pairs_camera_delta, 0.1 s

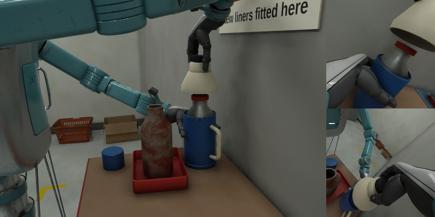R 102 -123 724, 4 96 26, -34 -24 91, 50, tips 15 16 124, 21 80 125, 4 80 126. L 113 68 779, 35 55 -76, -93 13 -34, 94, tips 15 11 123, 21 -102 125, 4 -95 125. Base. Camera 379, -4 -96 -27

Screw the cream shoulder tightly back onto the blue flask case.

R: position x=+2 y=+28 z=+8 rotation rx=-0.1 ry=-1.4 rz=-0.4 grip=-14 thumb thumb_x=+3 thumb_y=+40 thumb_z=-13 index index_x=-1 index_y=-27 index_z=-6 middle middle_x=+1 middle_y=-16 middle_z=-4 | L: position x=+0 y=+0 z=+0 grip=-15 thumb thumb_x=+1 thumb_y=-41 thumb_z=+2 index index_x=-1 index_y=+27 index_z=+4 middle middle_x=+0 middle_y=+15 middle_z=-1
